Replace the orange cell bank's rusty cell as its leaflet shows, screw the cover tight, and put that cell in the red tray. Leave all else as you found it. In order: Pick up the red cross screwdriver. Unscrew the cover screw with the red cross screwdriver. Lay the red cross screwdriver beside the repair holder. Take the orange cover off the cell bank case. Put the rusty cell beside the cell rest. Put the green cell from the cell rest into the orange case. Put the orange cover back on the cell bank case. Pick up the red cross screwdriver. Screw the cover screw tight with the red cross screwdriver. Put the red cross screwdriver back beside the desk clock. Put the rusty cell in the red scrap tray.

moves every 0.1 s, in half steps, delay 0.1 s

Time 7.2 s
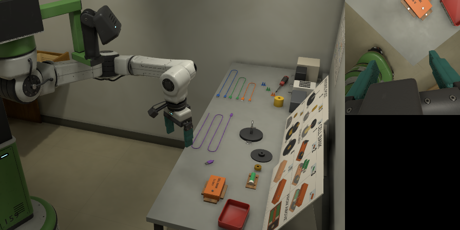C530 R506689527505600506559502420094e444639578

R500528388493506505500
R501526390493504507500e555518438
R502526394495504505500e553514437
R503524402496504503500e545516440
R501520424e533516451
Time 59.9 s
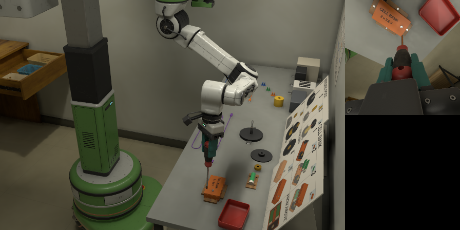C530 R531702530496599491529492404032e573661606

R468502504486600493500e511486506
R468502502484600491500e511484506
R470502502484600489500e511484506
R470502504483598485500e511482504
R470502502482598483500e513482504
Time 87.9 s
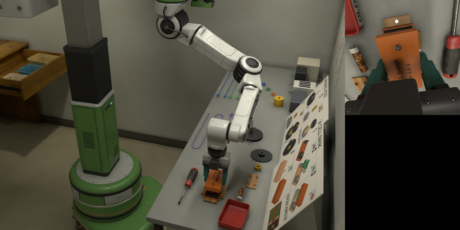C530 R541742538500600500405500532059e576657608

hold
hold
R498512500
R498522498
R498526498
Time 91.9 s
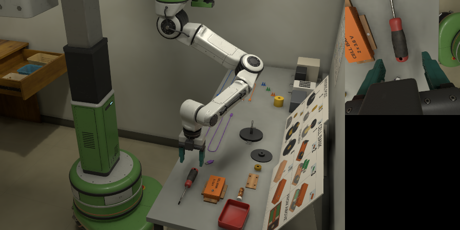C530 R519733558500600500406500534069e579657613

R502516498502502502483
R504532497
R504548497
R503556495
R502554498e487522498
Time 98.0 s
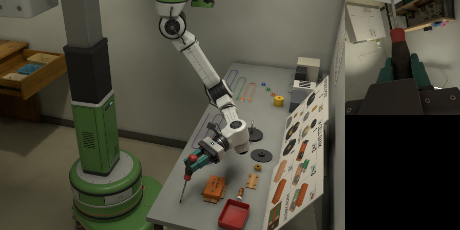C530 R514713526422538451553500415032e559691637

R502506502528500456500
R500506502528500456500
R501506504528502454500
R503504504526502456500
R503504504526500456500
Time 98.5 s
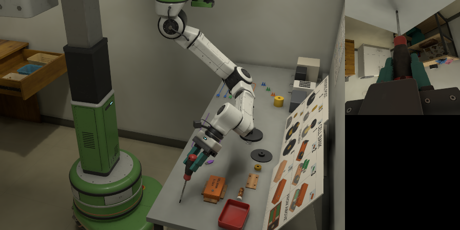C530 R515715527444575465552500415032e575671624

R504504501526500456500
R504502501526500458500e505420413
R504504501520500466500
R502504502514500477500
R500504502507498486500
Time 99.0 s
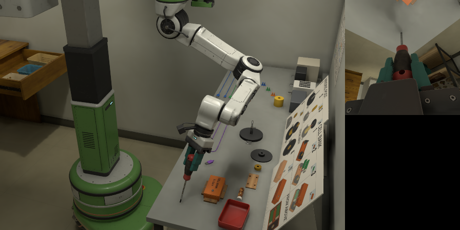C530 R516715527473595483552500415032e576654606

R500504500
hold
hold
R500486500500500500490
R502468502
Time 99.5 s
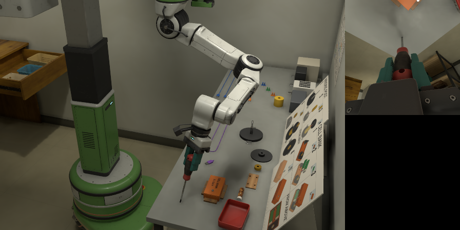C530 R516714527477596485553500415032e576653604

R521444502506492497500e513462495
R545434503511480492500e519442494
R566446505515468485500
R575470508517462482500
R569486507515464483500
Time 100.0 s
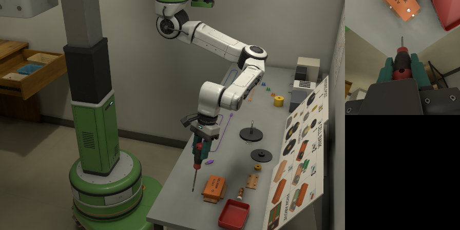C530 R528702529488599491569502428032e580641603

R558492507513470483500
R542494504508480488500
R527496503503490493500
R515498501502496498500
hold
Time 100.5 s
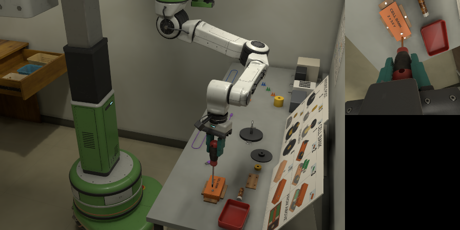C530 R538701530498600496580499440032e581638603

hold
hold
R498506502e500500500
R498514502e500502502
R498516502500498500500e501506504
R498516502e498508500
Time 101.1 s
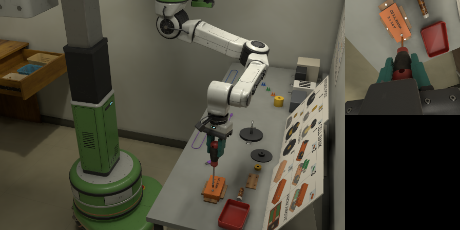C530 R538703530498600497580500440032e580638603

R500518502e498510502
R500518500500504500500e498510502
R500512500500522500500e500504502
R500506498500544500500e500498498
R502506498500576500500
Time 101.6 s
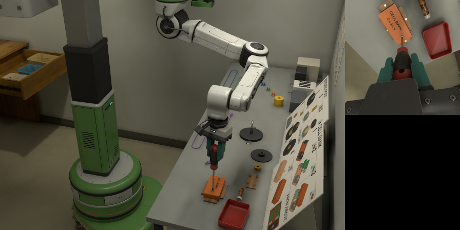C530 R538706530498600497574500432032e580639603

R502506498500602500500e499492494
R499506496500616500500
R499506496500620500500e496488489
R497506496500620500500
R497506496500620502500e493490485
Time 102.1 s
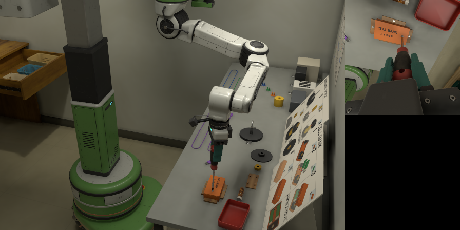C530 R539706529496600500490500401032e579636601

R497506496500620500500
R496508499500620500500e493490485
R496508499500620500500e493490487
R496508499500620500500e493490487
R494508501502620500500e494492489
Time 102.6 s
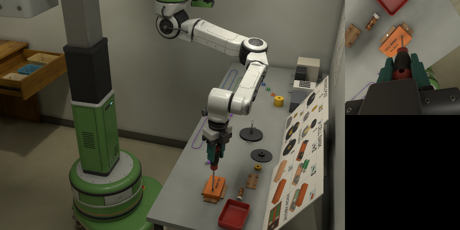C530 R538706528498600503408500461032e578633597

R494508501502620500500e494492489
R494508503500620500500e497496494
R497508505500618500500e500494498
R497508505500618500500e500494498
R497508505502620500500e500492498
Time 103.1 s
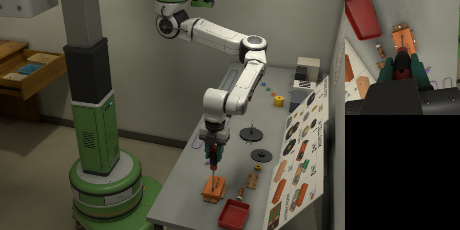C530 R537706528502600503421500561032e577630596

R499508506502620500500e502492502
R499508506500620500500e505492505
R501508506500620500500e505496507
R501508506500620498500e505494507
R501508506500620498500e505494507
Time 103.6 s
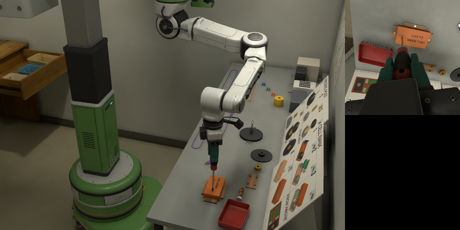C530 R536706529504600499515500599032e578627597

R503508506500620498500e505494507
R505508503500618500500e506500509
R505508503500618500500e506500509
R505508503500620500500e506500509
R504508501500616500500e506500509
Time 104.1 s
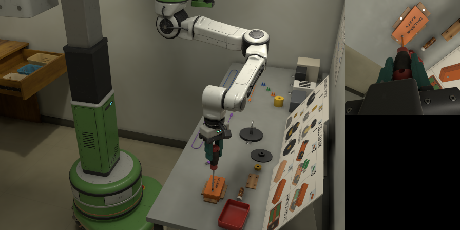C530 R537706530501600496594500535032e580625599

R504508501500594500500
R502508500500566500500
R500508500500536500500
hold
hold
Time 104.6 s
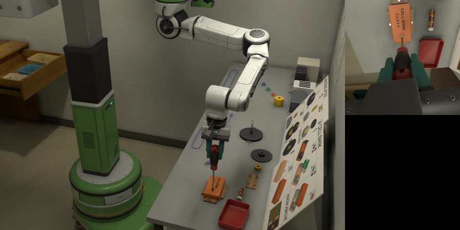C530 R538706530499600497597500474032e580626600

hold
R500504502498492500500
R500498502498484500500
R500492500500486500500
R498488500500490500500
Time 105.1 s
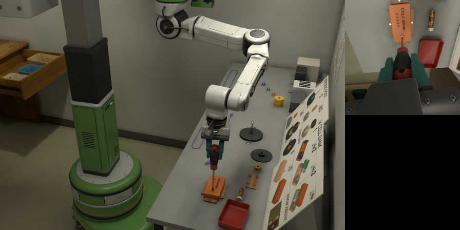C530 R538706530499600496598500481032e581626600

R498490500500478500500
R498496500500458500500e500490498
R498498498500428500500
R496498499500404500500
R496500499500392500500e494502491
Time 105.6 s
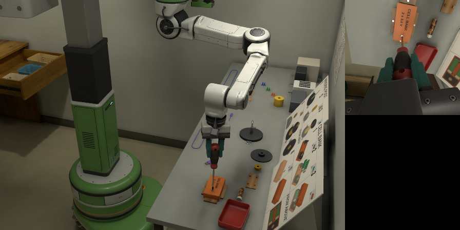C530 R537704530501600496598500521032e580625599

R496500499500388500500
R497498496500388500500e494500491
R497498496500388500500
R499498496500388500500e491502487
R497500496500388500500
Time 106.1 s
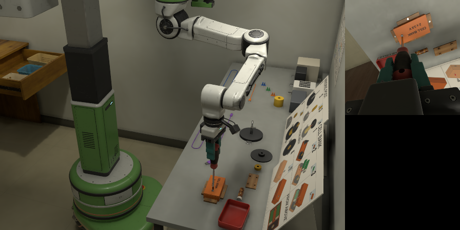C530 R537704530504600499535500594032e579626597

R499500496500388500500e495506493
R501500496500388500500
R502498498500388500500e495506493
R502500498500388500500
R504498497500388500500e498510498
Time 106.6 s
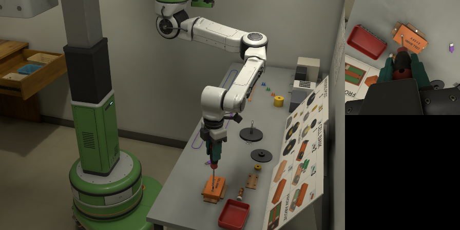C530 R537704529503600502440500580032e577628595

R504500499500388500500e500508502
R504498499500388500500
R502500500500388500500e504510507
R502500500500388500500
R502498502500388500500e506506511
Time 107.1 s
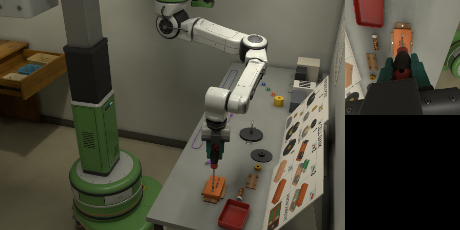C530 R538704528500600504400500491032e578631597

R505498503500388502500
R505498503500388500500e506508511
R502500502500388500500e506506511
R500498502500392500500
R501500504500414500500e506506511
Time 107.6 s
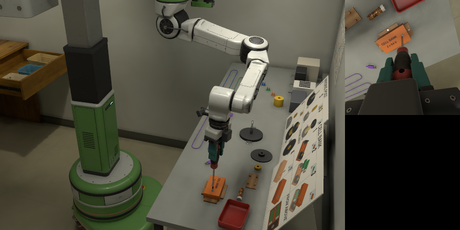C530 R539704529496600502454500411032e579633600

R500500502500440500500
R500498500500468500500
R500498500500488500500
hold
hold
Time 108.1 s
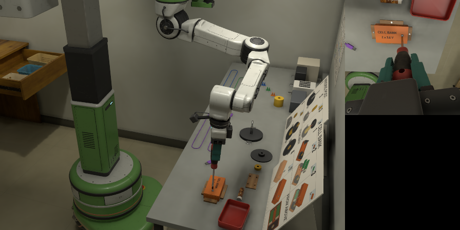C530 R539704529496600501490500400032e580633600

R498510500
R498518500498502500500
R500514500498520500500
R500508500500544500500e497496494
R498508498500574500500e493492487
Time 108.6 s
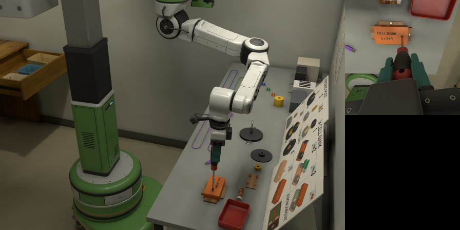C530 R539706529496600500481500402032e580634600

R497508496500598500500e493492487
R497508496500612500500e494496489
R496508499500616500500e494498491
R494508499500616500500e494496491
R496508501500616500500e494494489
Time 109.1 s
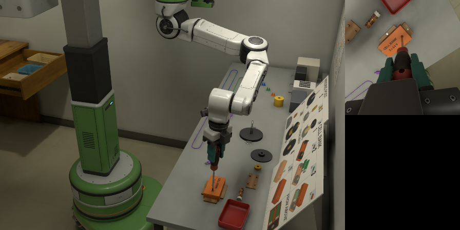C530 R538706528498600503411500454032e578631597

R496508501500616500500e494492489
R496508503500616500500e497494494
R494508503500616500500e497496494
R496508503500616500500e497496494
R497508505500616500500e500494498
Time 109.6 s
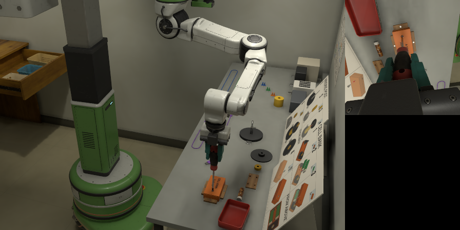C530 R537706528502600503415500552032e577629595

R497508505500616500500e503496504
R497508507500616500500e503498504
R499508506500616500500e503498504
R501508506500616500500e505496507
R501508506500614500500e505496507
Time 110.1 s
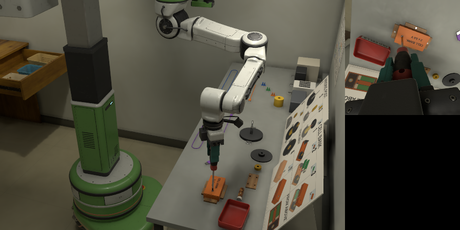C530 R536706529504600500501500600032e578626596

R501508506500614500500e505494507
R503508504500616500500
R505508503502616500500
R505508503500616500500e506502509
R505508503500616500500e506500509
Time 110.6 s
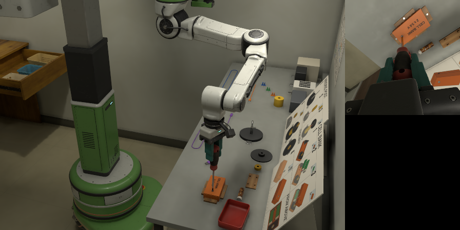C530 R537706530502600497586500551032e580625599

R505508503500612500500e506500509
R502508502500590498500e503504506
R502508502500564500500e500506502
R502508500500534500500e500500500
R502508500500514500500e500502500
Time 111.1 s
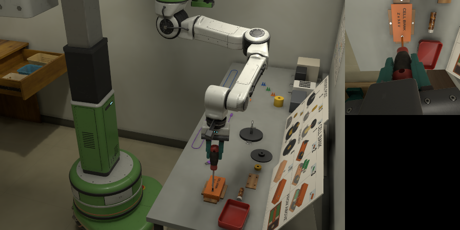C530 R538706530499600496597500477032e580625600

hold
hold
hold
R498504502500490500500
R498498502500482498500
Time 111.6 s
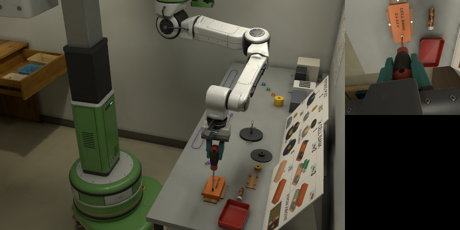C530 R538706530499600496597500476032e581625600

R498494502500486500500
R500488500500492500500
R500490498500480500500
R498494498500458500500
R496498501500428500500e497496494
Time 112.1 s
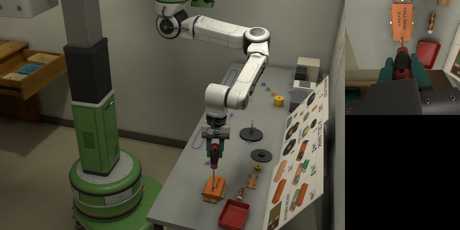C530 R538705530500600496600500497032e580624600

R496498501500402500500
R496500499500390500500e494500491
R496500499500388500500
R497498496500388500500e494498491
R497498496500388500500
